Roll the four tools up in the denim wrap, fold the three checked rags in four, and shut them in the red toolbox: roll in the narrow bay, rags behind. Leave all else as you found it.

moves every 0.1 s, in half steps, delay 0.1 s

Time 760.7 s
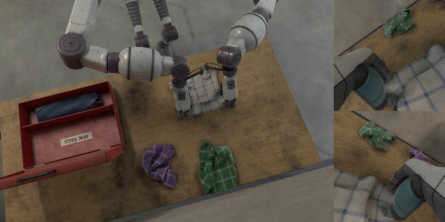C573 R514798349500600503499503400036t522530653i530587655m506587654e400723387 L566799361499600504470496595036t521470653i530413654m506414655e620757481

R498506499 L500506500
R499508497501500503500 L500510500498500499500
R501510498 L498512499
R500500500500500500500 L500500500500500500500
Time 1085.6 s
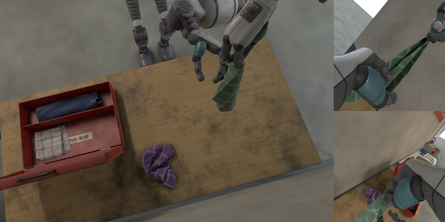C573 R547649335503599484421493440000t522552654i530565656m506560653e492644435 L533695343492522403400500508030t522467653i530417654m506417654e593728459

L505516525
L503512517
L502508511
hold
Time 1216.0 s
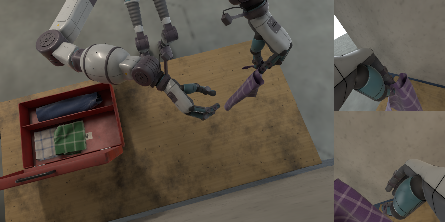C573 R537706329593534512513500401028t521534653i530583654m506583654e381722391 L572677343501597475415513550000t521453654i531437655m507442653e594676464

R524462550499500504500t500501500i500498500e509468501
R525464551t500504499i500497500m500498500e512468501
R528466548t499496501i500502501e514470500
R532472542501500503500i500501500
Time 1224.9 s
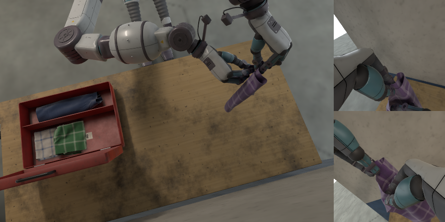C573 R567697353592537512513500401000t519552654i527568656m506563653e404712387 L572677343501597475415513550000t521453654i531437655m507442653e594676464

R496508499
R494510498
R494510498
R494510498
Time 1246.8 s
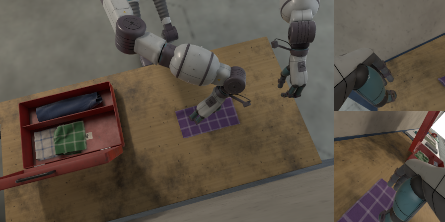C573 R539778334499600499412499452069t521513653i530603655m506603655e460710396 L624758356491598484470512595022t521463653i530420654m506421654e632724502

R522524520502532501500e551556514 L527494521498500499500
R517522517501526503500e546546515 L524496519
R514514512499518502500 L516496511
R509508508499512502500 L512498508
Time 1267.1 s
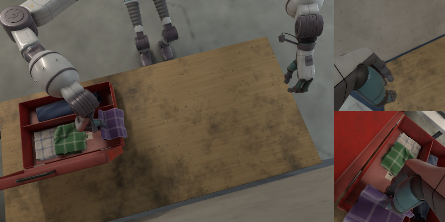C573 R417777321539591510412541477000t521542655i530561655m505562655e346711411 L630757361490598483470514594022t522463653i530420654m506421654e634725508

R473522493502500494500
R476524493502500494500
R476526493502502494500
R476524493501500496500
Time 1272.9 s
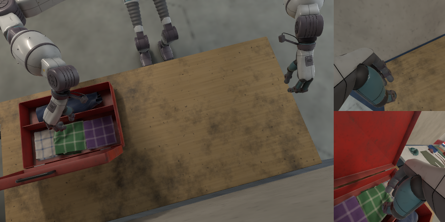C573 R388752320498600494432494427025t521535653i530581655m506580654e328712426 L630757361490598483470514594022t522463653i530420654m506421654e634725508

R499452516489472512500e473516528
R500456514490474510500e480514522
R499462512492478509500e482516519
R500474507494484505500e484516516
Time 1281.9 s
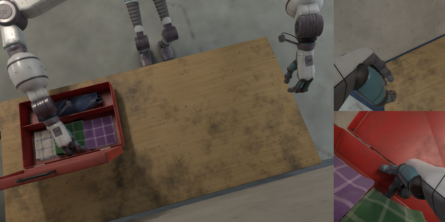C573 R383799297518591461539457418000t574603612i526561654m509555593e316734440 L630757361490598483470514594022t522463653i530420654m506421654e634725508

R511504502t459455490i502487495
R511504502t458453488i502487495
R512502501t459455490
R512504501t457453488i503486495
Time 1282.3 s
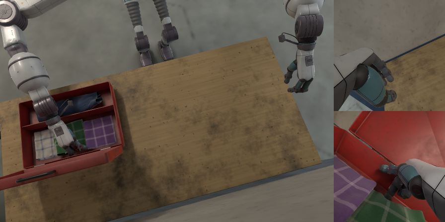C573 R385799298518590461539457418000t574603613i525561654m509555593e316734439 L630757361490598483470514594022t522463653i530420654m506421654e634725508

R512504501t457453488
R511502502t459455489
R509504501t459456489i501487495
R509504501t458455490i501487495
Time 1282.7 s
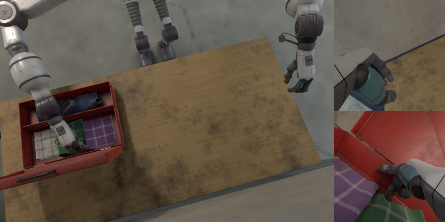C573 R387799298518591462539458418000t574603613i527560654m509555593e316734439 L630757361490598483470514594022t522463653i530420654m506421654e634725508

R507502500t459455489
Rt459455490
R503502499t457453488
Rt458455490
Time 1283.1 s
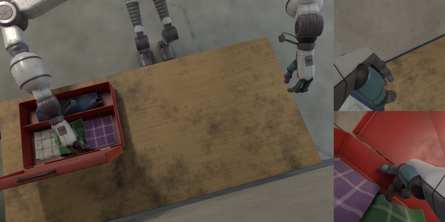C573 R388799298518591462539458418000t574603612i526559653m509555593e317734439 L630757361490598483470514594022t522463653i530420654m506421654e634725508

Rt459455488
Rt459455489
Rt457453488
Rt457453488i502489496
Rt457453489
Rt459456490
Rt457453488
R500500500t459455489
Rt458455490
R501498498t459455489
R502490497t457453488
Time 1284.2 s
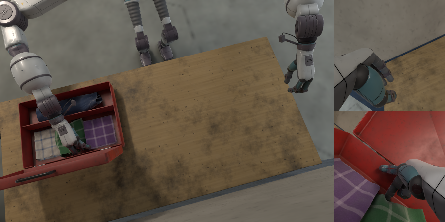C573 R389799299518591462539458418000t574603612i526560654m509555593e316734439 L630757361490598483470514594022t522463653i530420654m506421654e634725508

R502482497t459455489
R499474497t458455490i501493497
R498470499500502500500t458455490i500498499
R499462502500504500500t458455489i500499500
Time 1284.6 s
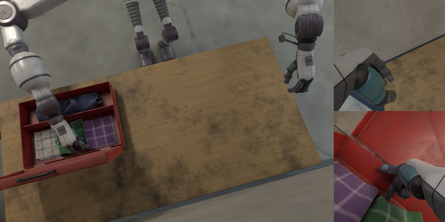C573 R389795298518591462539458418000t574603613i526561654m509555593e316733439 L630757361490598483470514594022t522463653i530420654m506421654e634725508

R499456504500506500500t459456490i500499500
R496444509500508500500t458453488i500497499
R494432515500512500500t460455489i499496499
R494422520500514500500t461454489i499495498
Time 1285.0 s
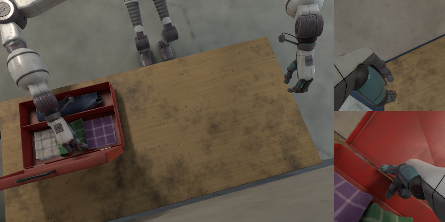C573 R388787299517591461536458417000t574603612i525565655m509555593e315733441 L630757361490598483470514594022t522463653i530420654m506421654e634725508

R493422524500514500500t462455489i498495498
R493424524500514500500t462454490i498496498
R492424522500514500500t462454490i497496498
R493428517502514501500t461452488i496496498
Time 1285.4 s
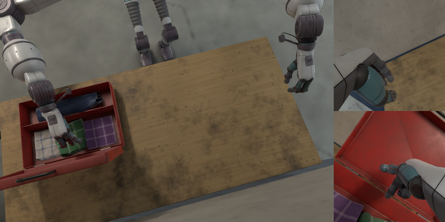C573 R386769304512590459526457413000t575604612i525565655m509555593e311731447 L630757361490598483470514594022t522463653i530420654m506421654e634725508

R496438517502512501500t462452489i496496498
R495456514500508500500t462453491i495497498
R497472508500504500500t459451496
R498488503t456448495
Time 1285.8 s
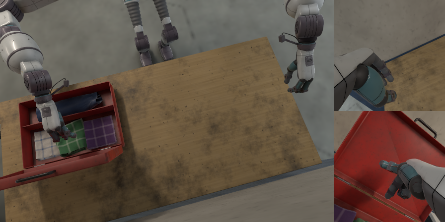C573 R385758307509591459520458412000t582607604i525564655m509555593e311730449 L630757361490598483470514594022t522463653i530420654m506421654e634725508

Rt456447495i495499498
R500500500t458448496i495500498
Rt458448496
Rt458448495i495500499
R497508498t456446494i496501499
R491516496500498500500t457446494i496501499
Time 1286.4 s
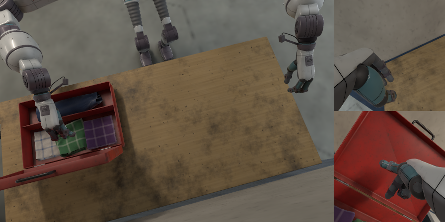C573 R385757307509591459520458411000t582607603i525565655m509555593e311730449 L630757361490598483470514594022t522463653i530420654m506421654e634725508

R481532492500494500500t456446494
R474546489500492500500t457446494i497501499e497500508 Le502500501
R467560484500490500500t456446494i497501499
R464566482498488499500t454445493
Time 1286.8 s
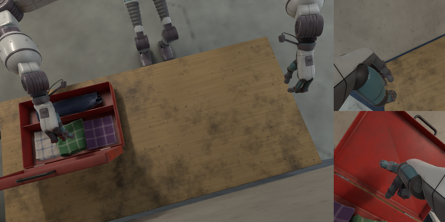C573 R382763306510591459523458412000t582607603i525565655m509555593e310731450 L630757361490598483470514594022t522463653i530420654m506421654e634725508

R461576483501486498500t454444492i498501499
R461572483500488500500t455445493
R465566483500490500500t455445493
R470560487500490500500t455446494
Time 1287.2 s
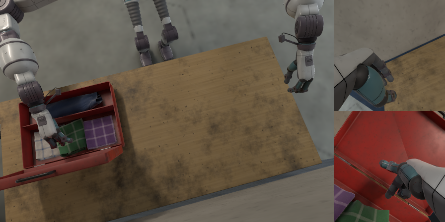C573 R374777302514591460530458414000t582607603i525566655m509555593e310732450 L630757361490598483470514594022t522463653i530420654m506421654e634725508

R478548490t455446494i498501499
R483540493t452444492i499501500
R491532496500498500500t452444492
R492528497t454446494i499502500
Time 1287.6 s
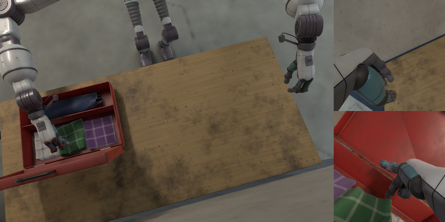C573 R370787300516591461534458416000t582607603i525566655m509555593e311734448 L630757361490598483470514594022t522463653i530420654m506421654e634725508

R495524497t454445493
R495524497t454445493
R497516498t452443492
R498510499t451444492
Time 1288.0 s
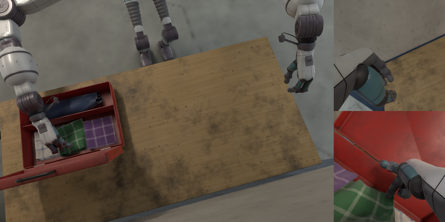C573 R368793299516591461534458416000t582607603i525567656m509555593e311735447 L630757361490598483470514594022t522463653i530420654m506421654e634725508

Rt452446494i500500499
R500502500t453447495i500499499
Rt454449494
Rt457451489i500498499
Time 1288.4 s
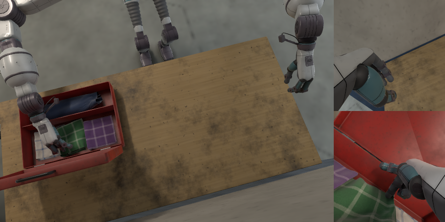C573 R368794299516591461534458416000t576604610i525567656m509555593e312735447 L630757361490598483470514594022t522463653i530420654m506421654e634725508

Rt457451488i500497499
Rt459453489
R498502499t459454488
R494504498t457452487i501496499
R492504497t459454490
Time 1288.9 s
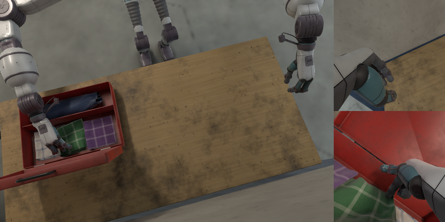C573 R368794299516591461535458416000t574603612i525567656m509555593e312735447 L630757361490598483470514594022t522463653i530420654m506421654e634725508

R491504496t458453487
R488504496t459455489i501495499
R486502495t459454489
R486500495t459455489i501496499
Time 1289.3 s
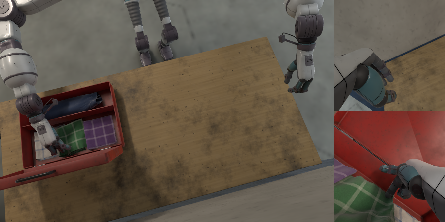C573 R366795298516591461535458416000t574603612i525567656m509555593e312735447 L630757361490598483470514594022t522463653i530420654m506421654e634725508

R488500496t459455490i500497499
R487502498t459455490
R488502496t457453488e499494497
R488502496t459455490i501496499
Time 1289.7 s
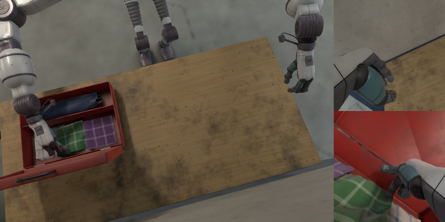C573 R363796297516591461534458416000t574603613i525567656m509555593e312735447 L630757361490598483470514594022t522463653i530420654m506421654e634725508

R492498497t458453488
R494500498t458453488
Rt460455490
Rt458453488
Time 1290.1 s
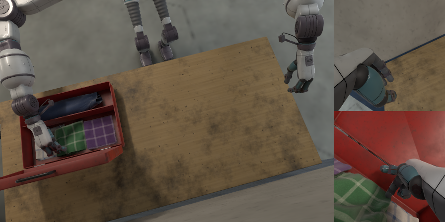C573 R361796297516591461534458416000t573603613i525567656m509555593e312735447 L630757361490598483470514594022t522463653i530420654m506421654e634725508

Rt459455490
Rt458453488
Rt458453487
Rt458453488
Rt460455488
R500498500t460455489
R500494500t460455488
R500488500t458453488
R497482501t460455489
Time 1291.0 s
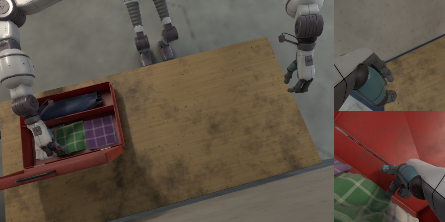C573 R361795297516591461534458416000t573603613i525567656m509555593e312734447 L630757361490598483470514594022t522463653i530420654m506421654e634725508

R497476501t458453488
R499472502500502500500t458453488
R504462505t460455490
R506454509498504499500t459453487i500496499
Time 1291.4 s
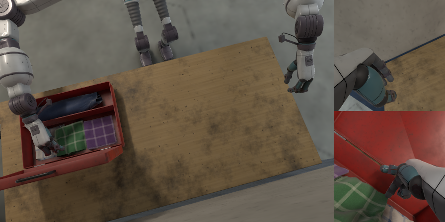C573 R361791297516591461534458416000t573603613i525567656m509555593e311734447 L630757361490598483470514594022t522463653i530420654m506421654e634725508

R510442517497508498500t461454489i499496499
R516434523497510498500t460453488
R518426527496512499500t460452488i498495499
R520424528497512501500t461452488
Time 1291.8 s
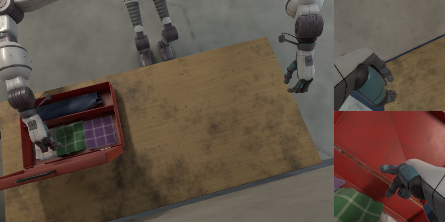C573 R363779300515590459530456415000t574603612i524570656m509555593e309733452 L630757361490598483470514594022t522463653i530420654m506421654e634725508

R521424526496512499500t463454489i497495498
R522422525497512498500t464454489
R520422524494510498500t461451489i496496498
R522418520494508498500t459450495i495497498
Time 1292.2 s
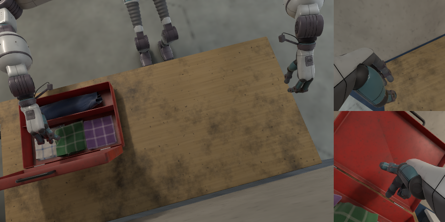C573 R367764305512589455522454414000t580606605i524568656m509555593e307733457 L630757361490598483470514594022t522463653i530420654m506421654e634725508

R520416516491506499500t457449497i496497498
R521412512489506498500t458449497i495498498
R520412509487506498500t458448496i496499498
R522410508485504497500t456446494
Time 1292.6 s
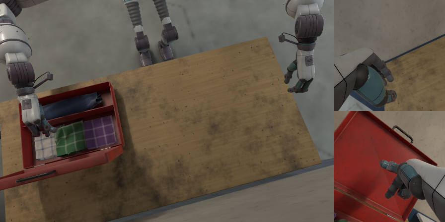C573 R371746309510585449517448416000t582607604i525566655m509555593e306732459 L630757361490598483470514594022t522463653i530420654m506421654e634725508

R519418508487504498500t456445494i496500499
R515428506489504498500t457446495
R511448505491502499500t455445493i497500499
R508466503t456446494i497500499
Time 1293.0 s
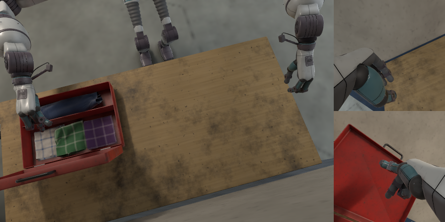C573 R375729310510580441513441421000t582607603i525566655m509555593e306731458 L630757361490598483470514594022t522463653i530420654m506421654e634725508

R504486501t455445493i497501499
R501494498498500499500t454444493
Rt455446494i498501499
Rt455446494i498501499
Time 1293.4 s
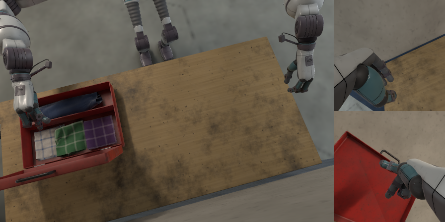C573 R376724310510579439513438422000t582607604i525567656m509555593e307730457 L630757361490598483470514594022t522463653i530420654m506421654e634725508

Rt457447494i498502499
Rt455445503i498510501m500500504
Rt455438525i497529502m499501522
Rt456430535i497545500m498525548
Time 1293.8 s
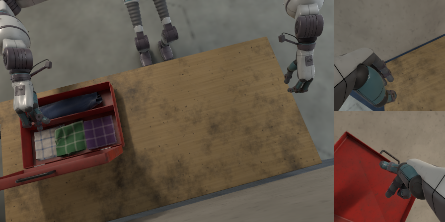C573 R376724310510578439513438423000t578605608i524572657m509554595e306730458 L630757361490598483470514594022t522463653i530420654m506421654e634725508

Rt452404542i499552496m497565555
Rt451382546i502535496m498564537
Rt447375548i501523495m500544513
Rt443371546i501513496m500522500
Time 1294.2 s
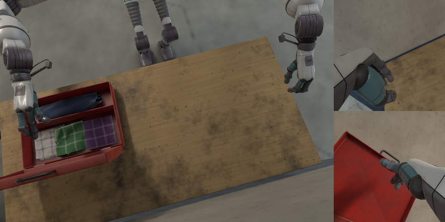C573 R376724310510578439513438423000t582608602i524623655m505618655e306730458 L630757361490598483470514594022t522463653i530420654m506421654e634725508

Rt448372544m500512499
Rt450375544i501505498
Rt445370542m500503500
Rt446375544i501504499
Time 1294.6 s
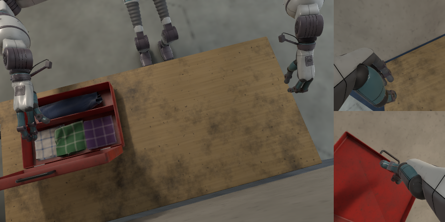C573 R376724310510578439513438423000t581608604i524627654m505629654e306730458 L630757361490598483470514594022t522463653i530420654m506421654e634725508

Rt450375544
Rt443374543i501506498
Rt449375544
Rt444374543i501503499
Rt450376542i501503499
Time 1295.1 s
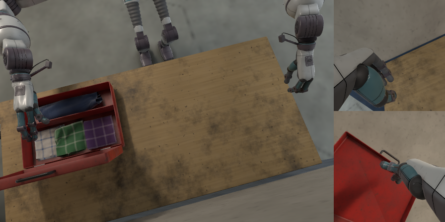C573 R376724310510578439513438423003t579607606i526630653m505630654e306730458 L630757361490598483470514594022t522463653i530420654m506421654e634725508

Rt449373542i501503499
Rt447371541i501502499
R500498500t444411545i502499500m500496500
R501494498502500501500t443420544i502496501m500492500
R502484494504500501500t444420543i501496501m500490500
R505472489t444420543i500497500m500489500
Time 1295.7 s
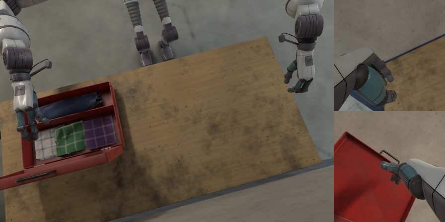C573 R376724310510579439513438422000t579608605i528625655m506626654e307730457 L630757361490598483470514594022t522463653i530420654m506421654e634725508

R506462485504498501500t441419546m500489500
R505456482506498502500t443419544i501502499m500489500
R506450480509498501500t441419546m500489500
R506450480509500501500t443419544m500489500
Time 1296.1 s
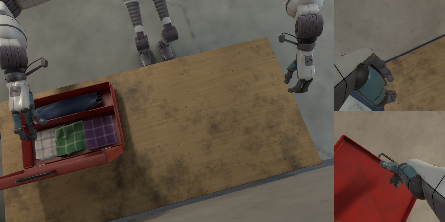C573 R377716307510581443514442420000t582609602i528616657m506611654e310727450 L630757361490598483470514594022t522463653i530420654m506421654e634725508

R506450480508500503500t441419547i500515496m500489500
R505450482506498502500t442419545m500489500
R505450482506498502500t441418546i500512496m500489500
R505450482507498500500t443419544m500489500
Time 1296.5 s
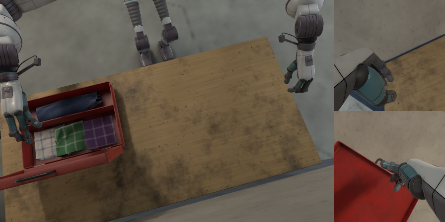C573 R378707304510584447515446417000t580608604i529626655m506599654e314724444 L630757361490598483470514594022t522463653i530420654m506421654e634725508

R506452480509500501500t441418547m500489500e529470462
R508452478508500503500t443420545m500501500e529466464
R510454475508498503500t442420547i501503499m500503500
R509458472508498503500t442419545i501504499m500498500
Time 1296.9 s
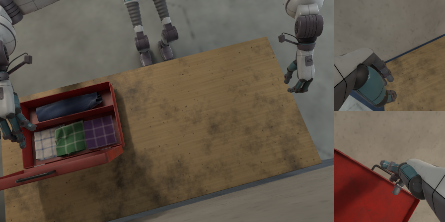C573 R379697300510587452517451414000t580608604i529625655m506587654e320718436 L630757361490598483470514594022t522463653i530420654m506421654e634725508

R511462466509498501500t440418548i501501499m500495500
R513468460511500502500t440418548i500498500
R515472457512500504500t440418547i500495501m500496500
R519474455512498504500t442419545i500494501
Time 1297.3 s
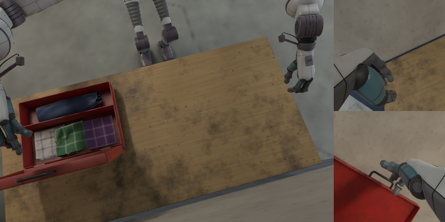C573 R381689294509591459519458411000t580608604i530624655m506586654e328712427 L630757361490598483470514594022t522463653i530420654m506421654e634725508

R519474455511498502500t441418547m500497500
R516476455511498502500t442419545e563456454
R516478455511498502500t441418547i500499501e566454461
R516482455509498504500t442419545
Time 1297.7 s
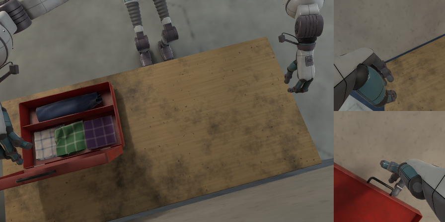C573 R385684285508594467521466408000t580608604i530618656m506582654e341704416 L630757361490598483470514594022t522463653i530420654m506421654e634725508

R517492454509500504500t441418547
R517500451509500504500t442419545i500501499
R517510451508500503500t440418547i500502499
R517516451508500503500t442419545i500502499
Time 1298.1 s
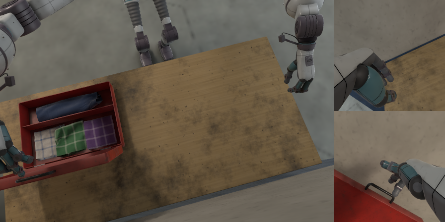C573 R388682276507597475523474406000t580608604i530618657m506582654e357696408 L630757361490598483470514594022t522463653i530420654m506421654e634725508

R515516454508500503500t440418547i500500501
R514514459507500505500t442419545
R513510467505500503500t440418547i500499500
R509506477t442419545i500501499
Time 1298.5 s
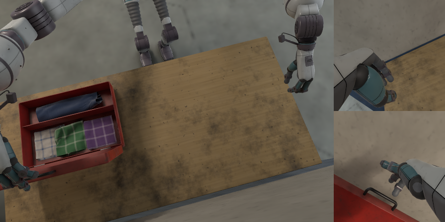C573 R391685267506598481523480405000t580608604i530619657m506582654e376691401 L630757361490598483470514594022t522463653i530420654m506421654e634725508

R504504488t440418547
Rt442419545i500501500
Rt440418547i500499500
Rt442419545
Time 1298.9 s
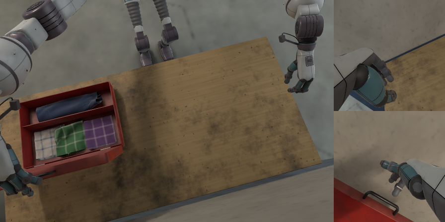C573 R393686264505598482524481405000t581609601i530620656m506582654e386688398 L630757361490598483470514594022t522463653i530420654m506421654e634725508

Rt440418547
Rt442419545i500500501
Rt440418547
Rt442419545i500500499
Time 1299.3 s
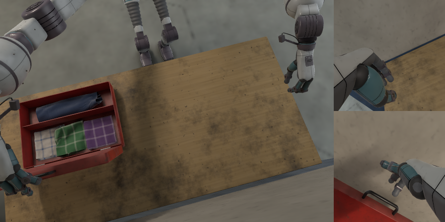C573 R393686263505598481524481405000t580608604i530619656m506582654e386688398 L630757361490598483470514594022t522463653i530420654m506421654e634725508

Rt440418547i500502499
Rt442419545
Rt440418547
Rt475434545i501511497m500510500
